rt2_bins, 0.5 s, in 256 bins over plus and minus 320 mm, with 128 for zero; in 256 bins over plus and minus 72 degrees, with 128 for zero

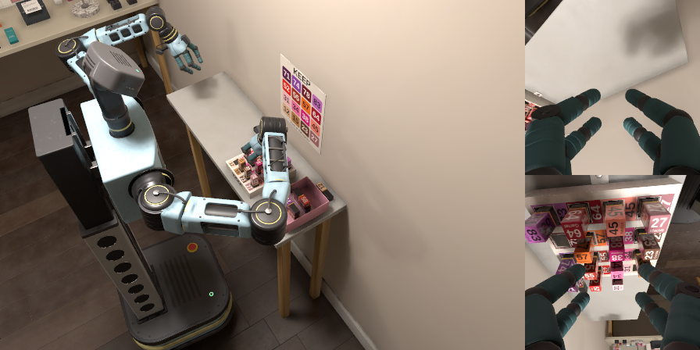R 432 -18 119, -4 44 -90, -100 -6 1, 57, tips 19 -37 132, 19 36 132, -19 35 131, -19 -36 132. L 375 431 188, 41 -23 -88, 48 88 0, 26, tips 19 21 131, 19 -21 131, -19 -21 131, -19 21 131. Base. Camera 76 -933 1228, 23 58 -78, 91 -42 -4

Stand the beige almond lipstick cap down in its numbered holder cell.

0 155 102 126 121 127 69 67 128 128 128 128 128 128 128 128 128 128 128 128 128 128 128 128 128 128 194 128 128 128 128 128 128 128 128 128 128 128 128 128 128 128
